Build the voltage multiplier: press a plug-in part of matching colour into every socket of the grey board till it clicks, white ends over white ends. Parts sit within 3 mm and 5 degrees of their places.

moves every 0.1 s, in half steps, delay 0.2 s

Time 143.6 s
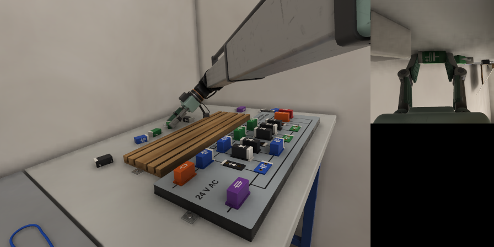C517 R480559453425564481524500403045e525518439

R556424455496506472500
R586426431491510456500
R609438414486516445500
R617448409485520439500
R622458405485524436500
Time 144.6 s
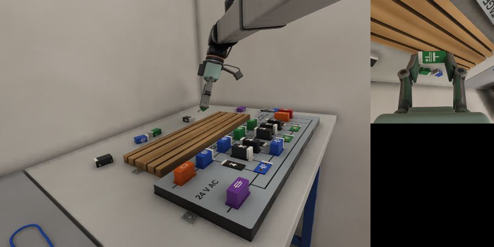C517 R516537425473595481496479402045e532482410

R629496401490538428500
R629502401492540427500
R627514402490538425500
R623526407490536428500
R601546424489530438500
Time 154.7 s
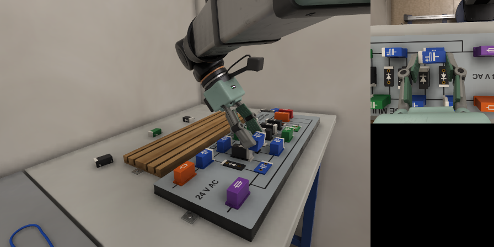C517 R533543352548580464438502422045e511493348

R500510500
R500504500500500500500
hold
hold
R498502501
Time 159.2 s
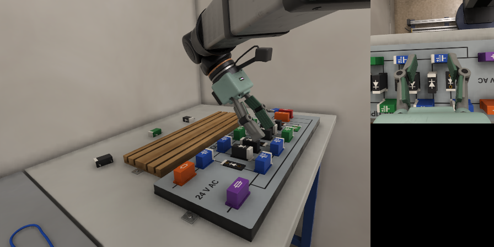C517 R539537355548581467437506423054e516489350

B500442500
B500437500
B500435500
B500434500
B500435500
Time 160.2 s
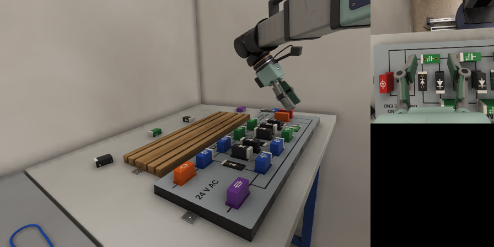C517 R579538405548581467437506423054e557489400

B500477500
B500487500
hold
hold
hold
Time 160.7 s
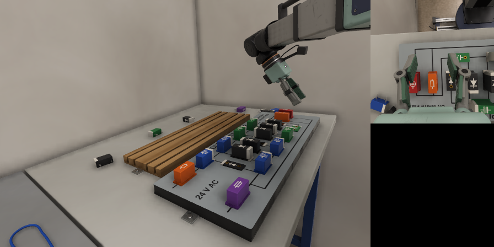C517 R590538418548581466437506423054e568489412

hold
hold
hold
R499488503501500502500
R499474510503496505500
R496462538506484517500
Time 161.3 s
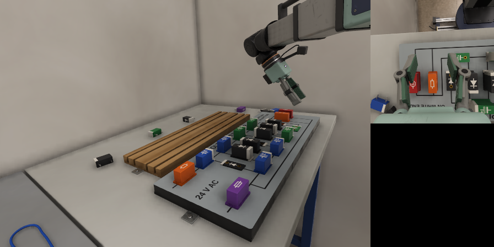C517 R590537417548581467437506423054e567489412

R490462570509472532500
R487474603509458544500
R483490622510450548500
R482506632510444548500
R482520635513442546500
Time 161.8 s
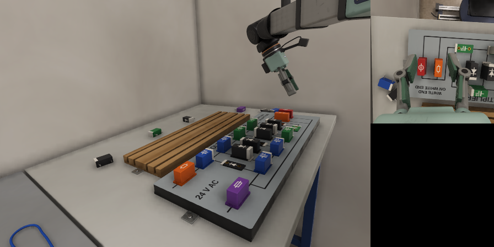C517 R589531425541588475445501416054e571479417

R483532634512442542500
R485544628515444538500
R485556614512452533500
R489562590509462525503
R492556558505476516500
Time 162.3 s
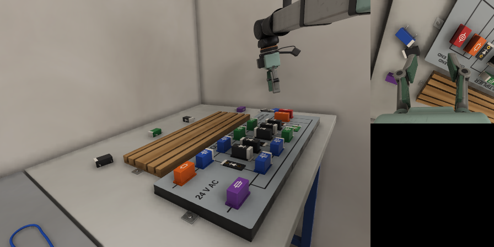C517 R584535457512599495490496401054e580478435

R496544527
R500526507
hold
hold
hold
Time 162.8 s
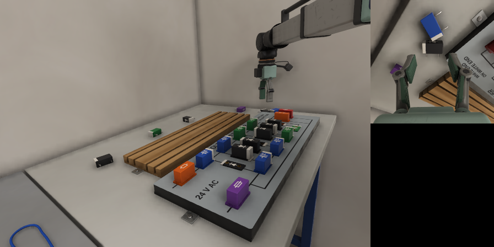C517 R583546470500600500508500400057e585487445

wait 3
R498518501498504501500
R497536499498510501500
R497556499
R499564498500506500500
R499556498500504500500
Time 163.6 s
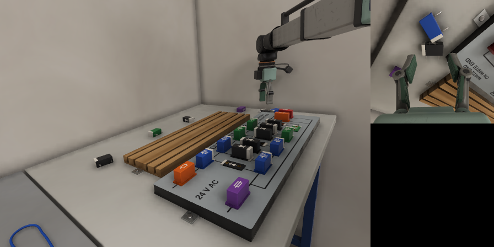C517 R583548469500600500507500400057e585490445

R500542500
R500522500
R500510500
R500504500
hold
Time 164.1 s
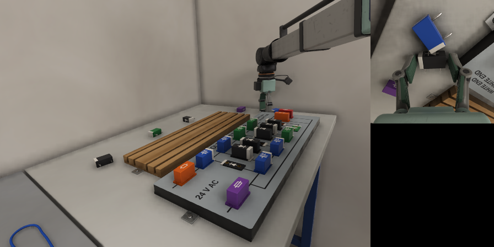C517 R582560469500600500502500400057e584499445

R500500500500500500473
hold
hold
hold
hold
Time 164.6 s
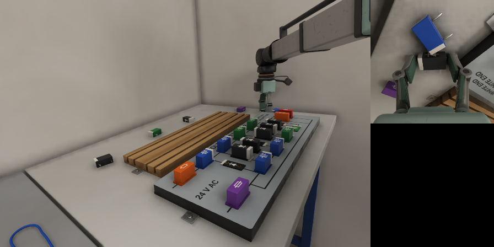C517 R582560469500600500502500400053e584500445

hold
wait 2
R500488500
R499472498500496500500
R492448495503482501500
R484432489507462500500
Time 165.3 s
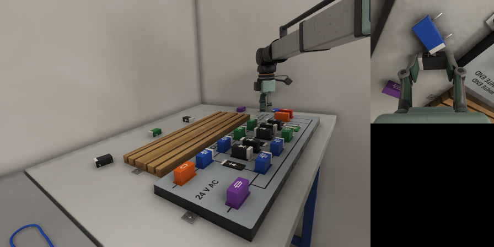C517 R582560469500600500502500400045e584499445

R468428480509428499500
R456436471508400497500
R448450467505382497500
R445460466504374495500
R445470466503372493500
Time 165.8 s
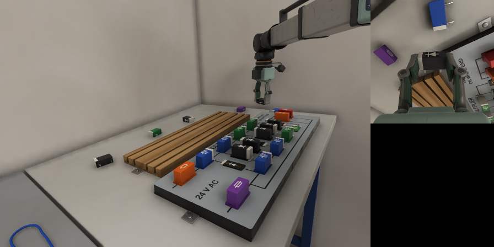C517 R577546466499600504547504412045e581488439

R444476467503370493500
R445482466503370493500
R445486466501370494500
R445490466501370494500
R445494466500370493500
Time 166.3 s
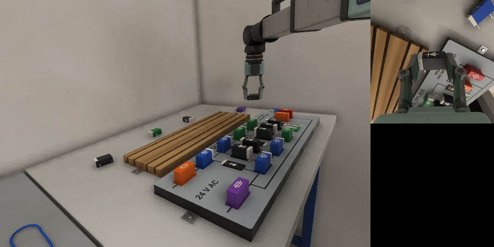C517 R564540458499600506600501491045e570482431

R444500464500372493500
R444506464498372494500
R445516466498370494500
R446526468496374493500
R454546472494390494500
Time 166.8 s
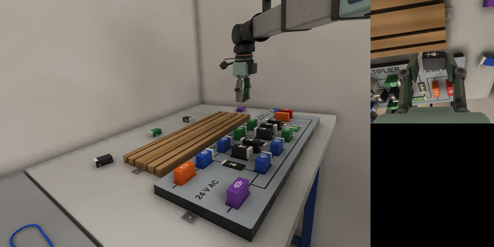C517 R552539450499600505563497578045e560481424

R464562478491414496500
R480562487492448498500
R491550494
R496528498500492500500
hold
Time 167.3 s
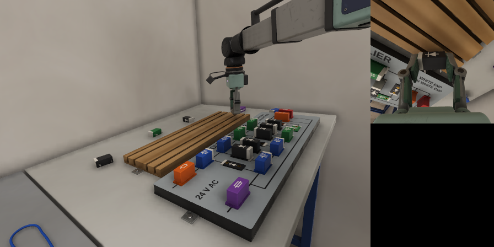C517 R544550445500600500500500600045e551489422

R500504500
hold
hold
R501504502
R501510502
R499512503
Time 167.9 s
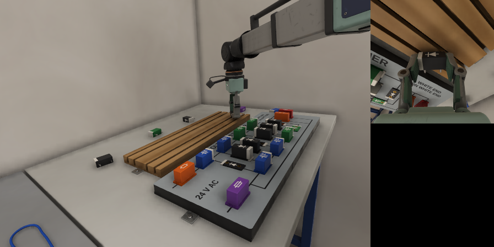C517 R544553445500600500498500600045e551493422

hold
R500504500
R500502500500500500510
R500500500500500500509
R500500500
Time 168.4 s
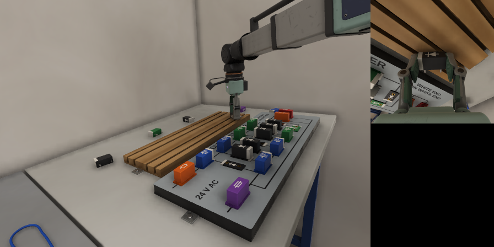C517 R544555446500600500498500600045e551494422

hold
hold
hold
R498496501498500489500
R496492500497498476500
R491488501496496457503
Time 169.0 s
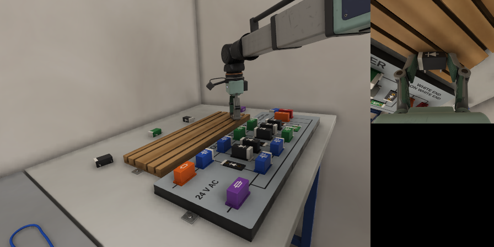C517 R544555446501600500498500600054e551494422

R488486500497494440500
R486484500499494427500
R486486500500498422500
R487488501503500422500
R488490500506502427500
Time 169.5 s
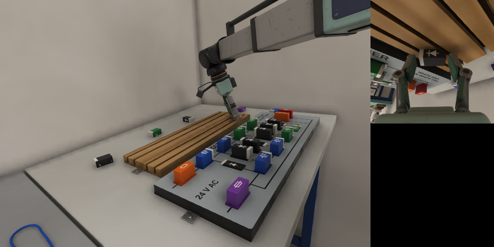C517 R542552445539592498496503600057e533495424

R493494500507502441500
R494496499506502458500
hold
hold
R500498500501500497500
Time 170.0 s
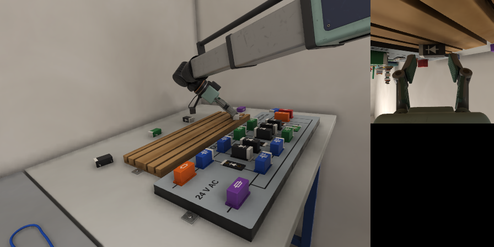C517 R540550445575566501498501600057e510507424

hold
hold
R503510501
R507518500
R510520501501500502500
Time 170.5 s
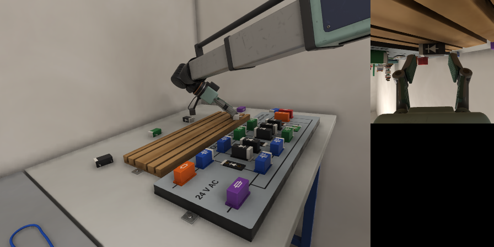C517 R540550445577564501499500600057e509509424

R508516502
R506510501
R503506501
hold
R500502500500500500473
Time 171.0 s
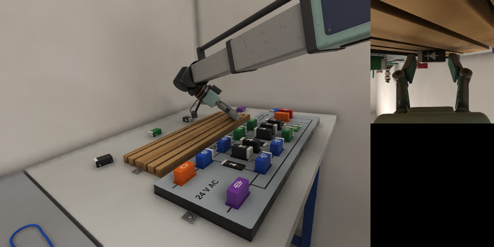C517 R541554446576564501499500600057e510511424

R500500500
hold
hold
hold
hold
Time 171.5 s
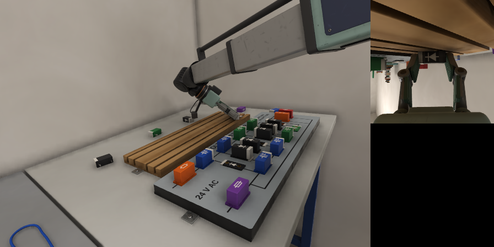C517 R541554446576564501499500600045e510512424

R500488500
R502474499498500501500
R509454492492498510500
R520442483481496522500
R537438472463490538500
R554446461447486555500
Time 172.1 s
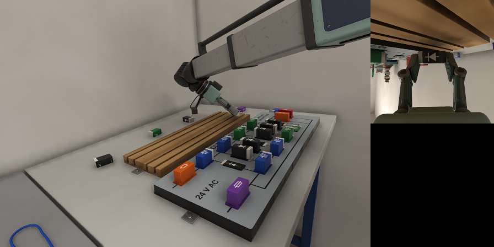C517 R542549445574567500498503600045e511508424

R561458454439480568500
R566468451441474575500
R565478449447470581500
R567484448454468584500
R565490449462468589500
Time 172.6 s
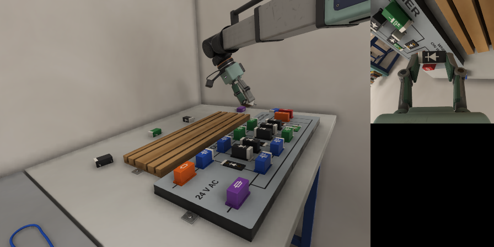C517 R554539436540589476475535590045e537487426

R565496449470468590500
R563504450478470592500
R561514451484474591500
R552530459489480580500
R542546469493486564500
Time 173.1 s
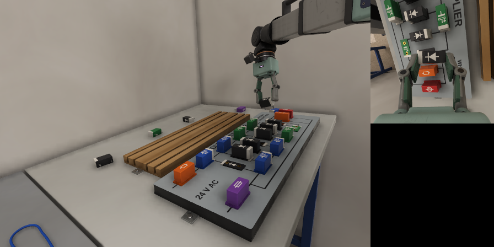C517 R569538424486589456433524570045e576484425

R524550482496492538500
R511544491
R501528497
R500514500
hold
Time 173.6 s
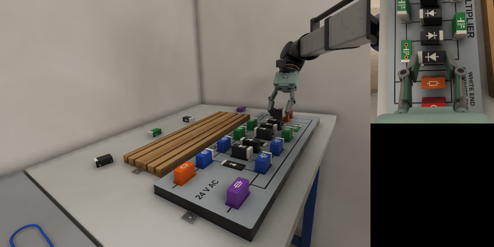C517 R575547419459576450423500563045e598498423

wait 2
R500502500
R500504500
R500510500
R500514500
R499520498
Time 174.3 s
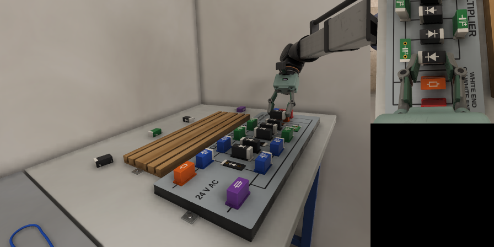C517 R575548419459577450423500563045e598500423

R498524497502500499500
R497530495
R495534492502500496500
R495532492
R496528493
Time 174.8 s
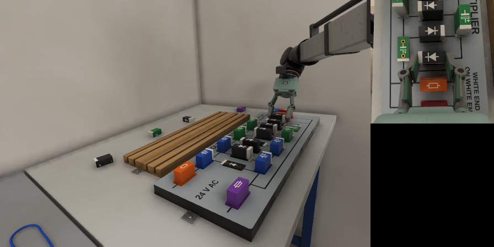C517 R576551419459577451423500563045e598503423

R498510497499500498500
R500500500498500501500
R500498500
hold
hold
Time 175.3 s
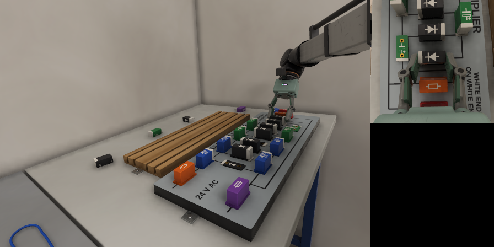C517 R575552419459577451423500564045e598504423

R500498500498500501510
R500498500498500501509
hold
R500498500
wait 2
R500484500
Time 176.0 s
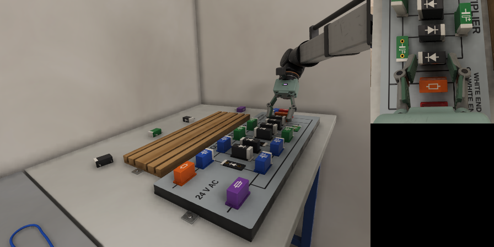C517 R575552419459576450423500564054e599504423

R497466502501498497500
R483440506507498488500
R463426516515496479503
R435432527521496465500
R412446537525496453500
R398464544528496447500
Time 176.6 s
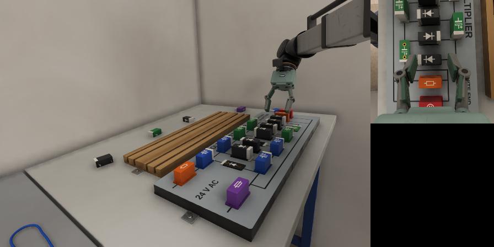C517 R573543420464580453422502563054e594494423

R390472547532498446500
R385480550535500447500
R383488551537500450500
R380492553541500453500
R381498555545500455500
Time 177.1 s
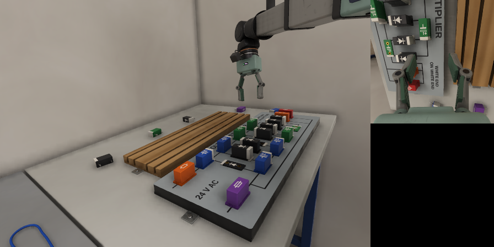C517 R551535430499596471425518563057e558479422

R376502555550500456500
R375506556552500459500
R374512559555500463500
R375516561557498466500
R374526563559496470500
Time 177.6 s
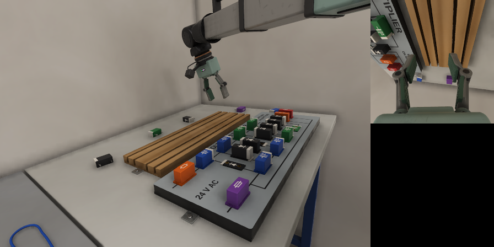C517 R524534442534594505432521571057e517480418

R376534562558494472500
R393546559552492477500
R416554554542492480500
R452554540527494487500
R480544525
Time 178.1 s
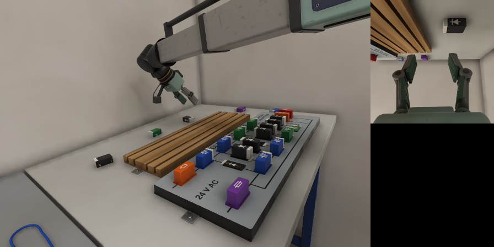C517 R497540456553573542434505575057e483495413

R498526511
R502512503500500500500
hold
hold
R500500500
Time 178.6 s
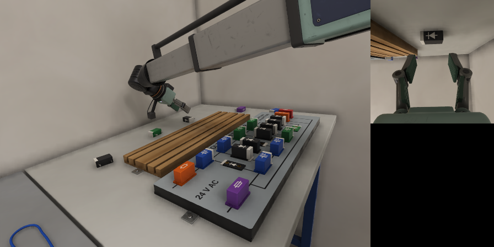C517 R491548461556564552432500573057e476507413

R501502502
R506512506
R511528510
R517542515
R519550519
R518544517
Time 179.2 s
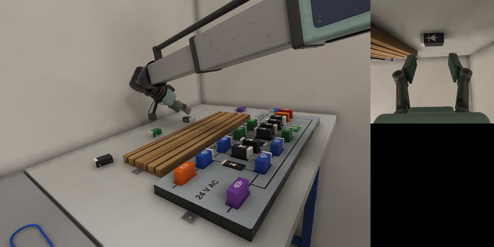C517 R492550462556565552432500573057e477509414

R512534511
R507518507
R502508503
hold
R500500500500500500473
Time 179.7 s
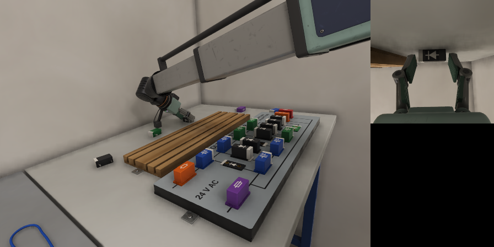C517 R495559465556565552432500573057e479517417

R500500500
hold
hold
hold
hold
